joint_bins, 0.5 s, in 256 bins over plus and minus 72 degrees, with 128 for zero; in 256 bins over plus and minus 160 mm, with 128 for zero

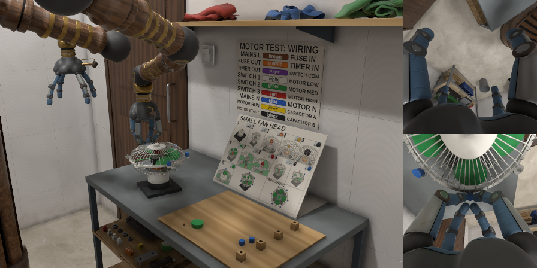R joints -6 73 -101 63 79 -72 -39, 663 207 156, 0 0 -100, -36 93 0, 15, tips 0 -21 178, 21 1 179, 0 14 176, -14 0 176. L joints -18 70 87 107 -71 -98 3, 561 562 324, 0 0 -100, 0 -100 0, 195, tips 0 110 179, 110 0 179, 0 -110 179, -110 0 179. Torso joints 537. Base. Camera -330 -930 634, 73 62 -28, 64 -77 -1

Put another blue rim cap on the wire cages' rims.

127 128 128 127 128 128 128 23 128 123 130 134 131 130 128 130 128 127 128 128 128 128 128 128 128 128 128 255 128 128 128 128 128 128 128 128 128 128 128 128 128 128 128 128
